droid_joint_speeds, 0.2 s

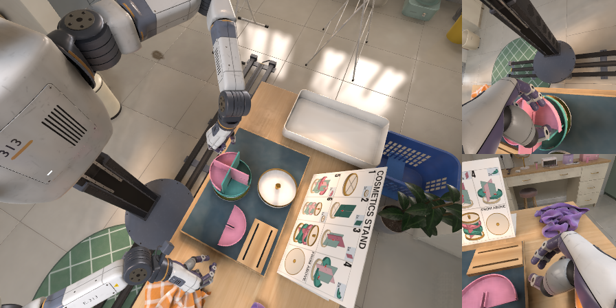R joints 11 36 -54 110 -12 -50 113, 483 -82 126, 29 59 -75, 89 -45 -1, 14, tips 15 33 124, 24 61 125, 6 61 125, -10 40 66, -21 39 59. L joints 84 70 -110 122 91 -65 -96, 364 286 214, 33 15 -93, 74 57 35, 32, tips 15 -23 124, 24 -70 125, 6 -70 125, -10 -41 65, -21 -39 59. Torso joints 876. Camera 550 -33 922, -20 37 -91, 90 44 -1

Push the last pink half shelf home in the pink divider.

[0.08, -0.22, -0.07, -0.19, -0.13, -0.13, 0.04, 0.86, 0.000, 0.000, 0.000, 0.000, 0.000, 0.000, 0.000, 0.000, 0.000, 0.000, 0.000, 0.000, 0.000, 0.000, 0.000, 0.06, 0.30, 0.02, -0.08, 0.12, 0.44, 0.68, 0.66, 0.000, 0.000, 0.000, 0.000, 0.000, 0.000, 0.000, 0.000, 0.000, 0.000, 0.000, 0.000, 0.000, 0.000, 0.000, 0.001]
